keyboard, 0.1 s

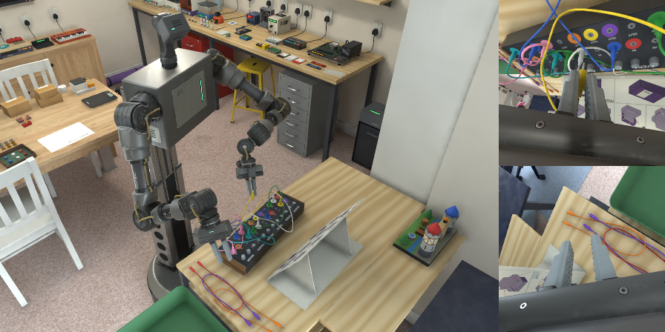R -101 1049 832, 33 82 -48, -93 37 1, 24. L -5 1141 1257, 13 83 -55, 95 5 30, 9. Base. Camera 2115, -1 62 79, 100 2 0

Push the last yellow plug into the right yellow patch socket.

L> f12 s7 x9
